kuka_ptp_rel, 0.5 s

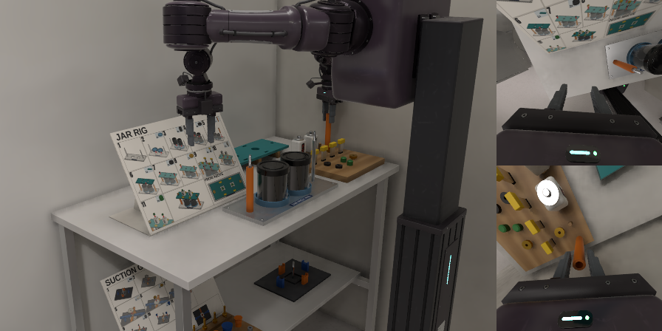R joints 84 41 -137 31 -54 38 -154, 550 -557 118, -1 0 -100, 93 -37 -1, 31. L joints 97 62 -102 114 -83 1 -58, 425 267 243, 0 0 -100, -34 -94 0, 46. Torso joints 867. Base. Camera -566 1230 653, 61 -72 -33, -76 -65 0

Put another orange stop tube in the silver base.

R: PTP_REL {A1 1.71, A2 0.88, A3 0.08, A4 1.75, A5 -1.10, A6 -0.86, A7 -0.44}
R: GRIP(7.0)
